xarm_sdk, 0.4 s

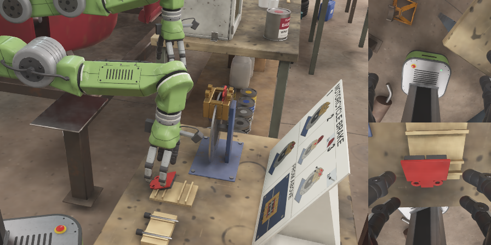R 494 -335 866, -9 4 -99, -42 -91 0, 76, tips 18 -46 147, 18 46 147, -18 46 147, -18 -46 147. L 579 54 988, 0 0 -100, 15 -99 0, 126, tips 18 74 147, 18 -74 147, -18 -74 147, -18 74 147. Base. Camera 371 -1192 1520, 18 84 -51, 98 -19 3
right.set_servo_cartesian([494.0, -334.6, 866.2, 179.9, 5.7, -24.9])
right.set_gripper_position(515)
right.move_thumb(18.4, -46.3, 146.6)
right.move_index(18.4, 46.1, 146.6)
right.move_middle(-18.4, 46.4, 146.7)
right.move_ring(-18.4, -46.4, 146.8)
left.set_servo_cartesian([579.5, 54.1, 987.6, -179.7, 0.0, 8.5])
left.set_gripper_position(850)
left.move_thumb(18.4, 74.0, 146.6)
left.move_index(18.4, -74.1, 146.5)
left.move_middle(-18.4, -74.1, 146.5)
left.move_ring(-18.4, 74.1, 146.5)
base.move(0.0, 0.0, 0.0)

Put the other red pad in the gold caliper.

right.set_servo_cartesian([486.6, -325.3, 840.9, 179.8, 0.1, -25.2])
right.set_gripper_position(523)
right.move_thumb(18.4, -46.8, 146.6)
right.move_index(18.4, 46.5, 146.5)
right.move_middle(-18.4, 47.4, 146.5)
right.move_ring(-18.4, -47.3, 146.7)
left.set_servo_cartesian([579.3, 54.2, 987.8, -179.7, 0.0, 8.5])
base.move(0.1, 0.0, 0.0)
